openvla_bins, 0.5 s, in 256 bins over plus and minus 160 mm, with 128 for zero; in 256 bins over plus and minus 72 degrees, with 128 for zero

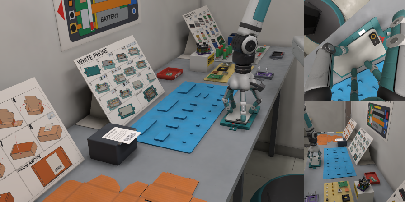R 338 29 1260, 5 92 39, -88 -14 45, 59, tips 0 -37 146, 113 -37 129, 22 30 146, -23 31 146, -113 -36 129. Base. Camera 576, -6 -92 -39

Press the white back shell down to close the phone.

127 119 124 128 128 128 100 128 127 129 128 128 128 129 128 128 128 128 128 128 128 128 128 128 128
